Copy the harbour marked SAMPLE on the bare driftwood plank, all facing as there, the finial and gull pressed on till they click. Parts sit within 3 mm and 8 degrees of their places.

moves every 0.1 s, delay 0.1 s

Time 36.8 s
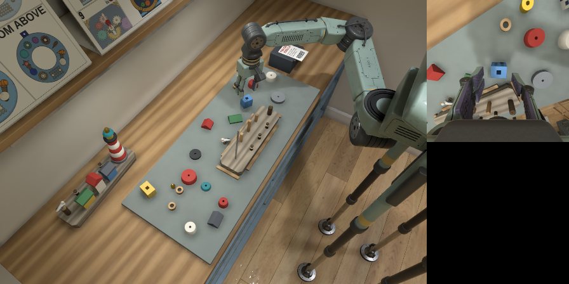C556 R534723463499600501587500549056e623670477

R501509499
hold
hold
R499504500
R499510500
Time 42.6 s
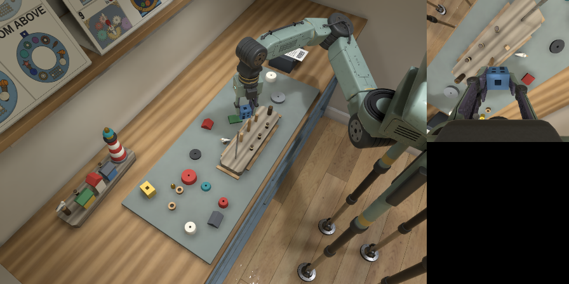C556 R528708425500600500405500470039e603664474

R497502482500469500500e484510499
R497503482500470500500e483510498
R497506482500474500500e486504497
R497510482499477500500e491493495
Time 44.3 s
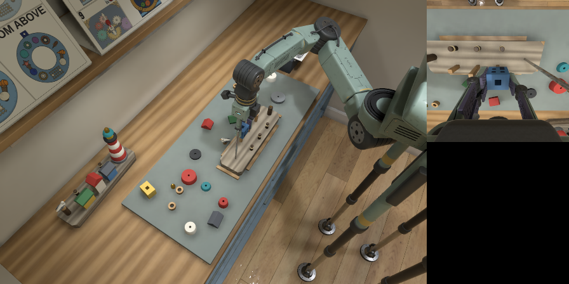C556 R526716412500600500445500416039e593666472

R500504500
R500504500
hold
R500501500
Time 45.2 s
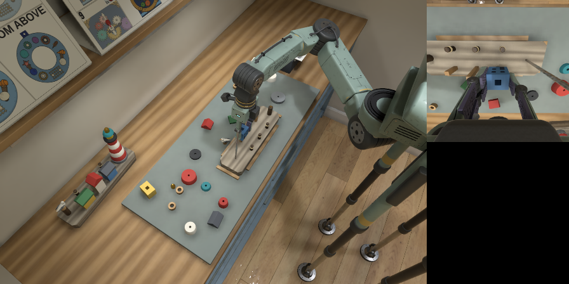C556 R526720412500600500445500416039e593668472

R500520500e500507501
R500516500
R500510500500500500510
hold
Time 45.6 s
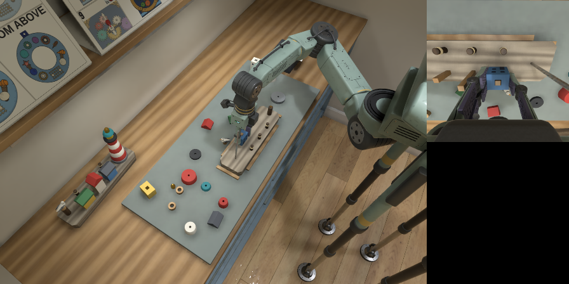C556 R526727412500600500445500416039e593671473

hold
hold
hold
hold
R500494500
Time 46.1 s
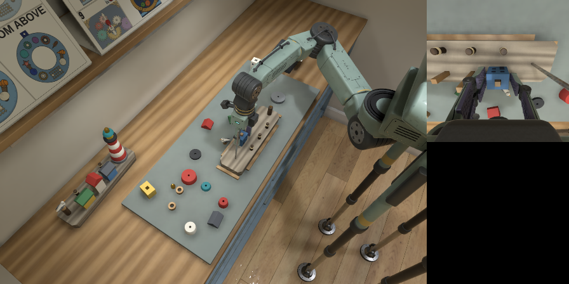C556 R526728412500600500445500416049e592672473

R500486500
R498475499
R494469497500503500500e494483494
R482471491500509500500e483478488
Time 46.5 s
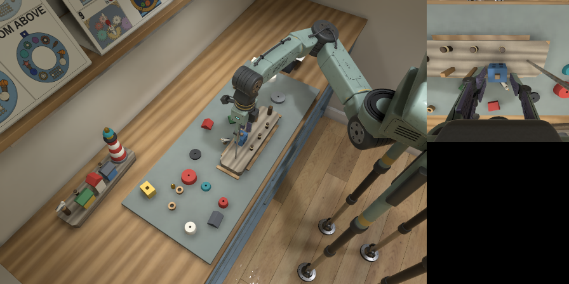C556 R525720411500600500445500417049e592670472

R469478485500515499505e470480482
R458488479500519499500e460485477
R454498477500522500500e458490474
R454504474500523501500e459494472
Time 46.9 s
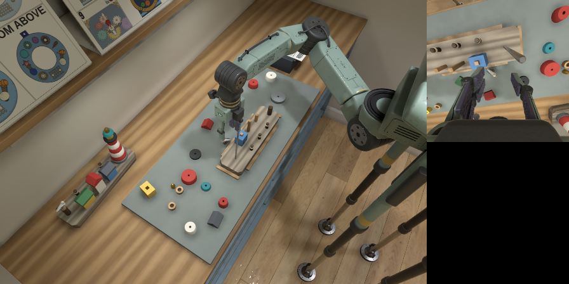C556 R511712404501600499427500432054e581662465

R456506472500523501500e461497471
R460507467500523501500e462497468
R466508461501523501500e465498467
R475509455501523501500e468500467
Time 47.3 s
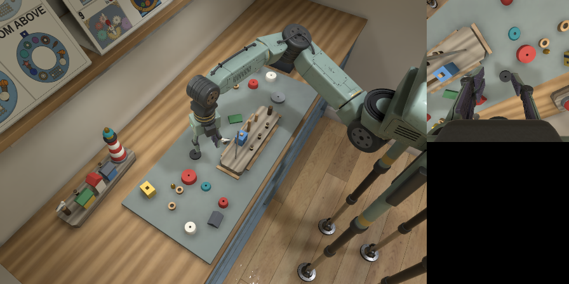C556 R493715391501600499408501460054e563659452

R484509451500524501500e473498468
R495510449500524501500e479497471
R505509450500523501500e484496474
R513507451500522501500e485503478
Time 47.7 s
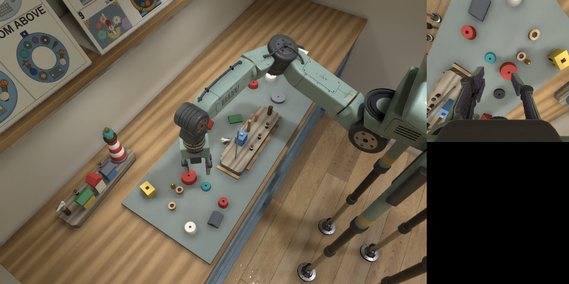C556 R488718370501600500400501495054e551659437

R519507451500523501500e485508480
R522507452500523501500
R523508455500522500500
R521512461499517500500
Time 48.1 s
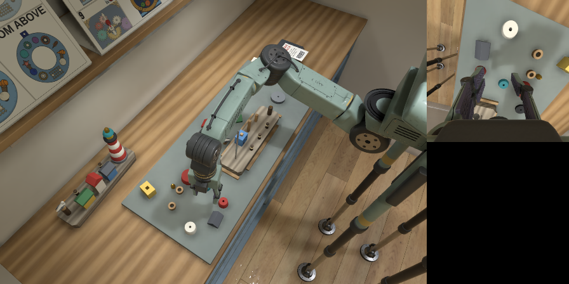C556 R496721349500600501404499528054e544660428

R517517469499512500500e492502484
R510518482e495503490
R504515493500502500500
R501509499
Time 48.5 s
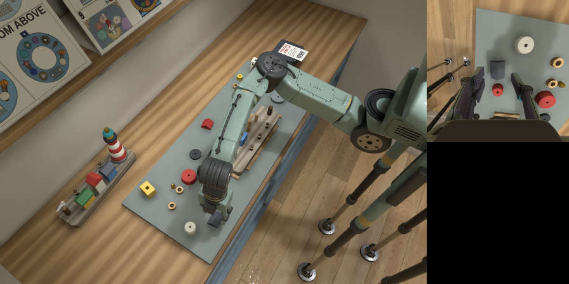C556 R502728338500600500409500543054e541660420

hold
R500500501
hold
R500501501
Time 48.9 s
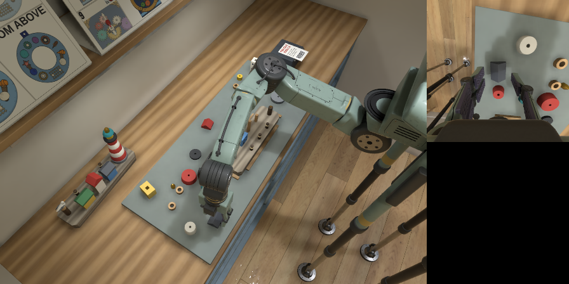C556 R503730338500600500410500543054e541662420

R500504501
R500509501
R500515501
R500518500
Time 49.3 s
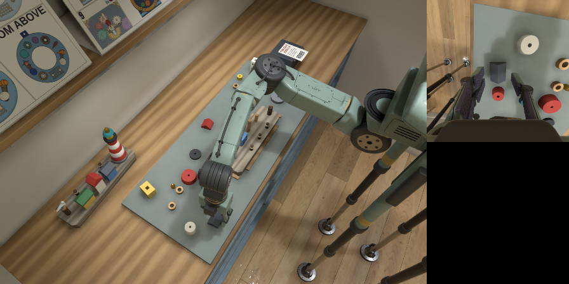C556 R503732339500600500410500543054e540663420

R500516500
R500511500e499503500
R500506500
hold
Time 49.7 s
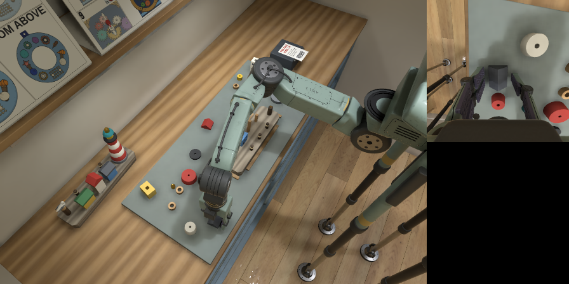C556 R503739339500600500410500543054e539666421

hold
R499499500500499500471
hold
R500500500
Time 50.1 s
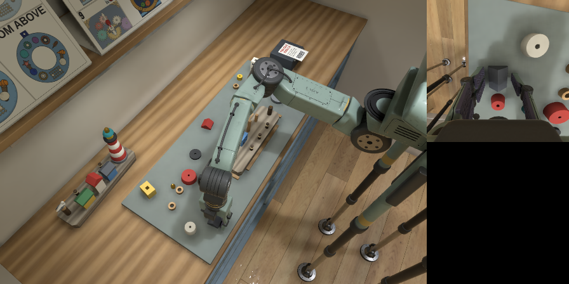C556 R502739339500600500409500542053e539666420

hold
hold
hold
hold
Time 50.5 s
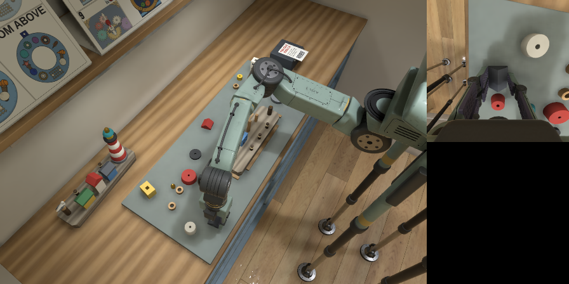C556 R503739339500600500409500542037e539666420

hold
hold
hold
R500493500
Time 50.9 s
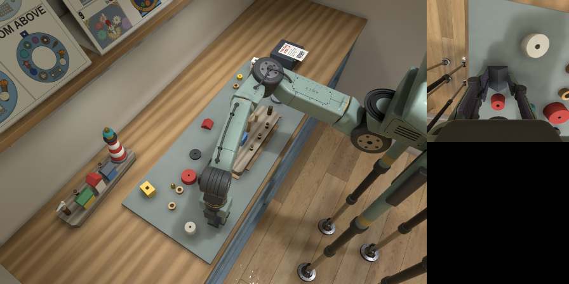C556 R503739339500600500409500542037e539666420

R500484501
R500470502500501500500e505485502
R501457504
R503450508500501500500e507489507
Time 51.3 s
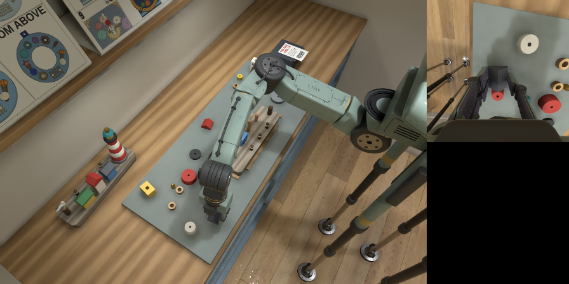C556 R502729339499600500410500543037e540663421

R505448513500502499500
R507451521500502499500
R509454527500502500500
R512461536500502500500e522483526
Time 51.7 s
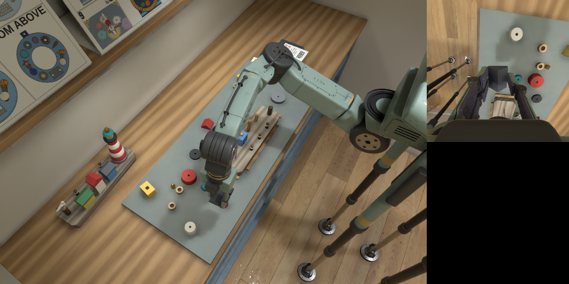C556 R505707346499600499410500545037e545657426

R514469542501502499500e525486530
R515476546501502499500e528490533
R516480549501502499500e530494534
R516481550500502499500e532497534
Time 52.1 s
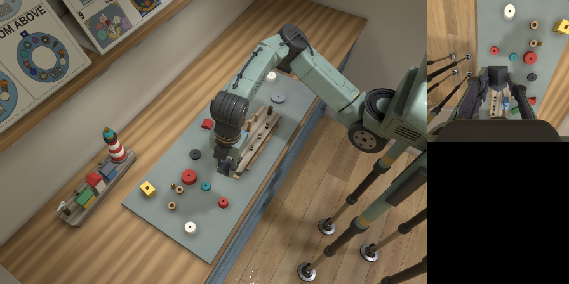C556 R511694364499600500412499547037e556651439

R516481550500502499500e533499532
R516482549501502499500e533500529
R516483550501502499500e533501526
R516488550501502499500e538498525
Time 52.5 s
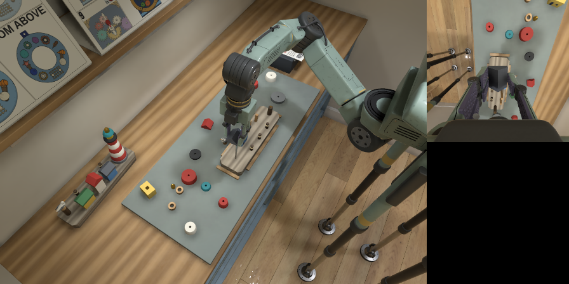C556 R518686386499600500413500550037e570650453

R516497550e540501524
R515516544501502500500e534512524
R512534536500502500500e527523523
R507546524500502499500e518527519
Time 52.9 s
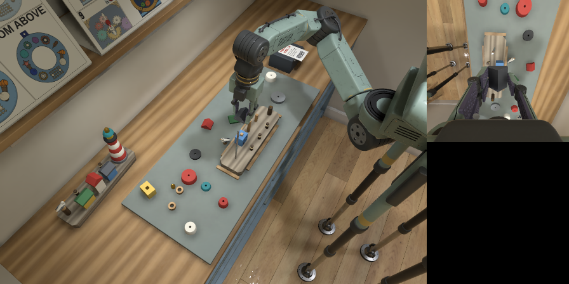C556 R524689406499600500415499552037e586652464

R504550514500502499500e511526514
R502551508e507525511
R501546504500501501500e505522508
R501535501
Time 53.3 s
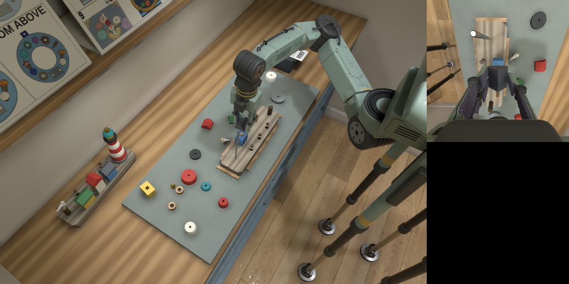C556 R526710412500600500416500554037e592663471

R501521500
R500510500
hold
hold
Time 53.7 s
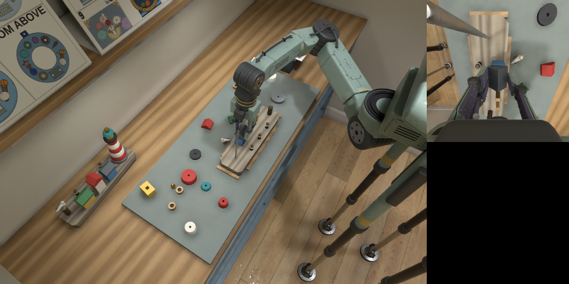C556 R526718412499600500416500554037e593669472

hold
R500500500
R500502500
R500503500
R500504500
R500505500
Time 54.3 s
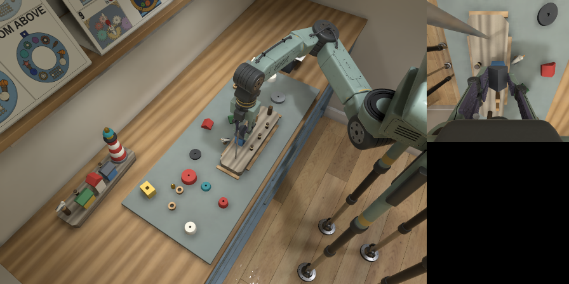C556 R526719412499600500416500554037e592669472

R500505500
R500504500
R500504500
R500503500
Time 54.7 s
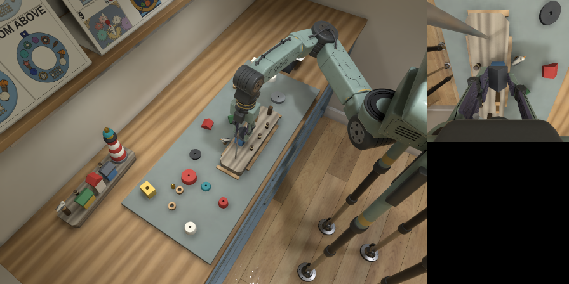C556 R526721412500600500416500554037e592671473

hold
hold
R500501500500500500510
hold
R500501500
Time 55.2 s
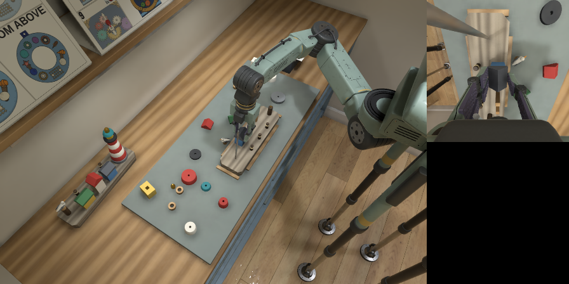C556 R526722412500600500416500554039e592671473

hold
hold
hold
R500493500
R499485500
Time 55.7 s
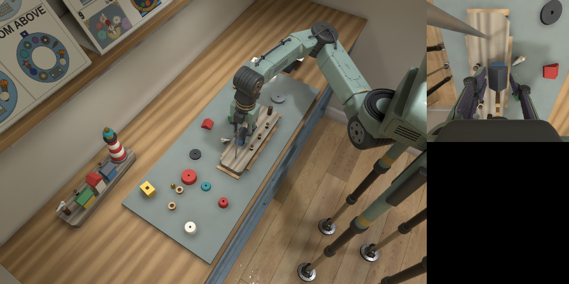C556 R526722412499600500416500554047e592671473

R494478500500499500500
R487476499500497499500e489486493
R473484499500492499500e478490489
R460493498500487500500e469498486
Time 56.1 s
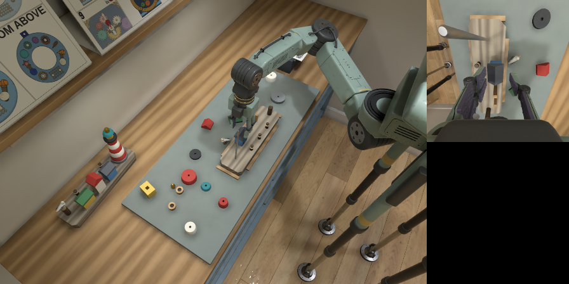C556 R523714412500600500415500553047e590667471

R455501497500483500500e465504484
R454503496501481501500
R455505494501481501500
R455505492500481501500
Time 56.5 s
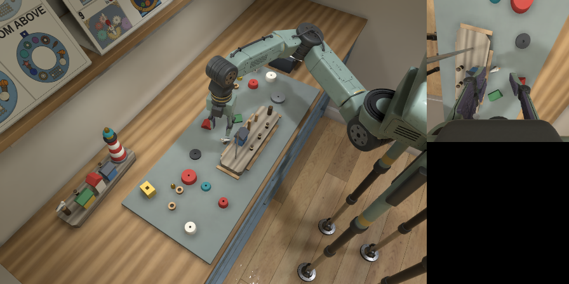C556 R505712410501600500405501531047e575668464

R455506489500481501500
R456506485500481501500e467503473
R458505481500481501500e468501470
R460505479500481501500e469502468
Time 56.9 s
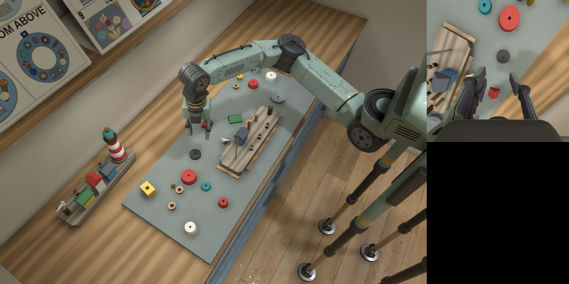C556 R486714406501600500400501504047e560670453

R460506476500480501500e470503465
R463506474501481502500
R466505470501482502500
R468505467500481501500
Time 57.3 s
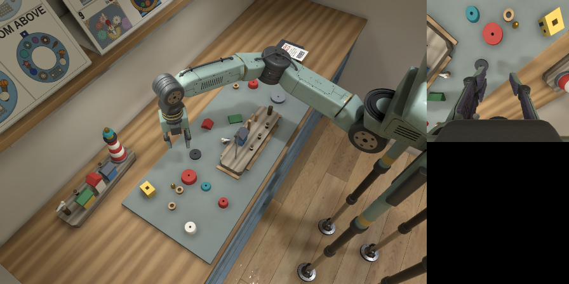C556 R469716396501600500403501475047e547671438

R470506466500481501500
R472506464500481501500
R474506461501481501500e484500449
R476507462501482501500
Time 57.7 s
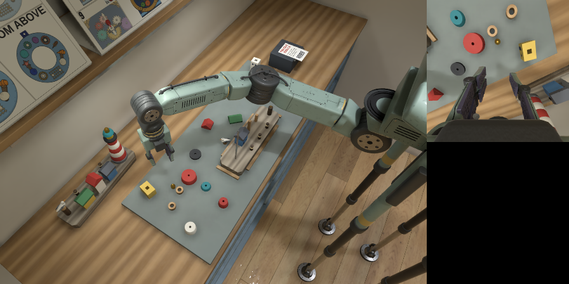C556 R456718381501600499414501449047e537673417

R478511464500484501500
R480517468500488501500
R487518480500493502500
R495516491
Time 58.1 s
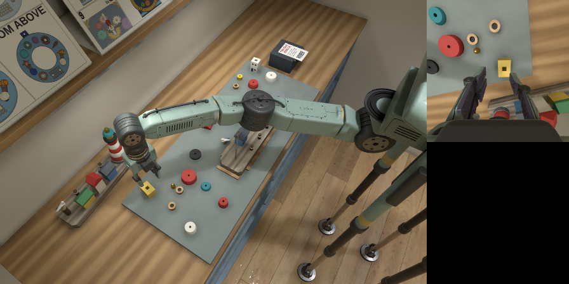C556 R447723366501600500428501431047e532675392

R498510500501500501500
hold
hold
R500500500
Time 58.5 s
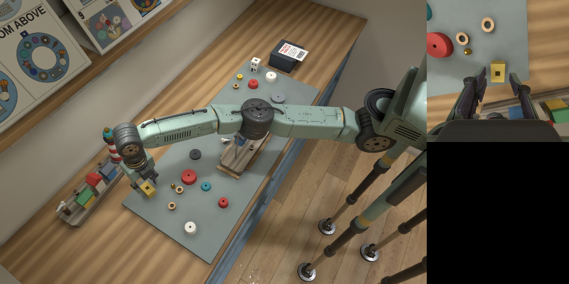C556 R446728363500600500430500429047e531677389

R500501501
R500505500
R500509500
R500514500
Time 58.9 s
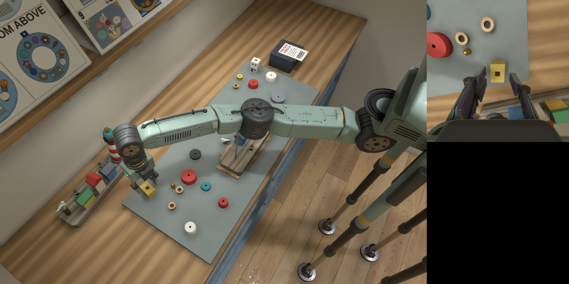C556 R446728363500600500430500429047e531678390

R500518501
R500517500
R500512500
R500506500
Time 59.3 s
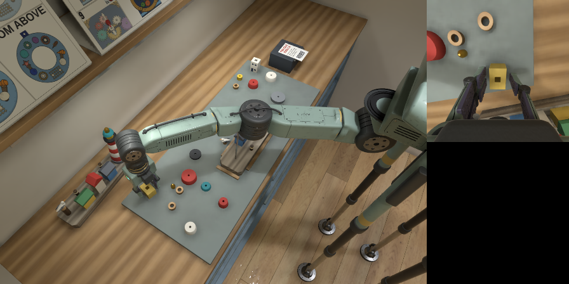C556 R446735363500600500429500429047e531681392

hold
hold
R500500500500500500472
hold
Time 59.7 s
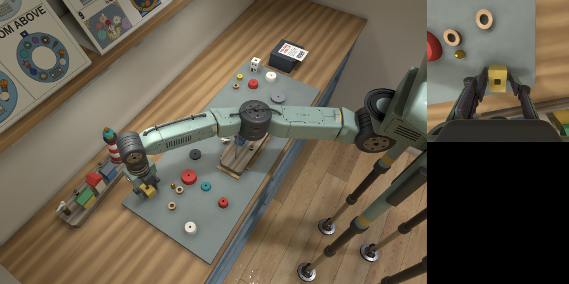C556 R445737363500600500429500429047e531682392

hold
hold
hold
hold
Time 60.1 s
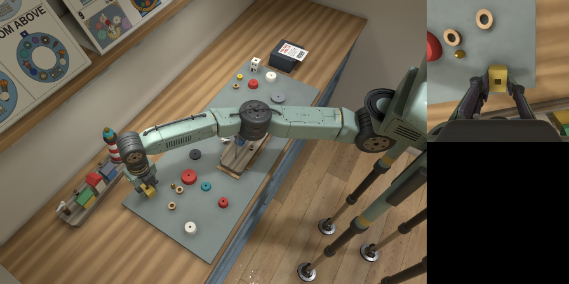C556 R445737364500600500429500429031e531682392

hold
hold
hold
hold
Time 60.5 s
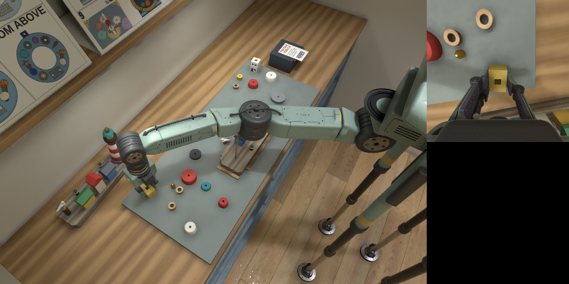C556 R445737364500600500429500429031e531682392

R500493500
R502484501500501500500
R511474508500504500500e503485525
R521469516500508500500e507482546
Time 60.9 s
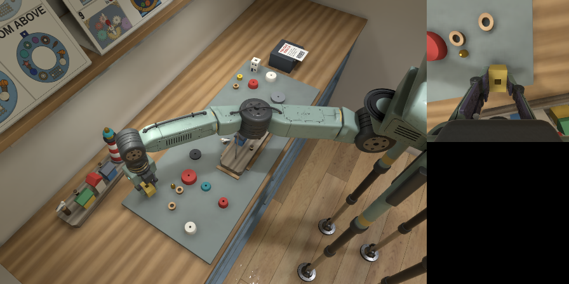C556 R446732364500600500429500430031e531681393

R531471525499513500500e513483561
R539478529499516499500
R543485533499518498500
R545488534499519498500e527493558
